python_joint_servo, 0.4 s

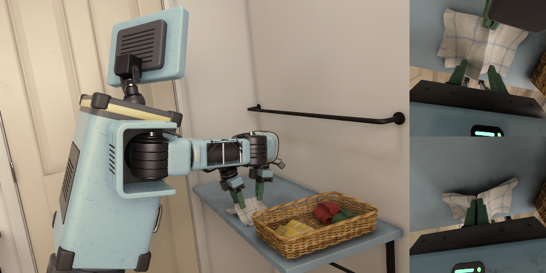R joints 103 -4 -96 49 96 -86 -121, 538 31 861, -19 2 -98, -10 -99 0, 2. L joints 82 21 -77 107 51 -96 74, 452 43 856, 21 -2 -98, -10 -100 0, 46. Torso joints 444. Base. Camera -158 -1027 1352, 42 89 -17, 89 -44 -13
right.servo_j([1.789, -0.067, -1.669, 0.861, 1.668, -1.496, -2.116])
right.gripper.move(0.002)
left.servo_j([1.429, 0.365, -1.338, 1.872, 0.897, -1.680, 1.283])
left.gripper.move(0.046)
torso.move(0.444)
base.move(0.000, 0.000, 0.000)

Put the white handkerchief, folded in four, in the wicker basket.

right.gripper.move(0.000)
left.servo_j([1.417, 0.365, -1.346, 1.860, 0.882, -1.665, 1.277])
